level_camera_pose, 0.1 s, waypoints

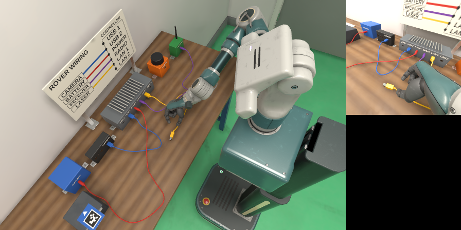R -95 922 458, -15 88 -44, -93 2 36, 15, tips 15 26 125, 15 68 126, 6 43 74, -10 40 66, -21 39 60. Base. Camera 1804, -9 88 47, 99 11 0
R476730365485588456407502536015t500500500i500500500m500500500r500500500l500500500 B500500500

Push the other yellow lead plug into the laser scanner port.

R477731364485588456406500533015l499499500
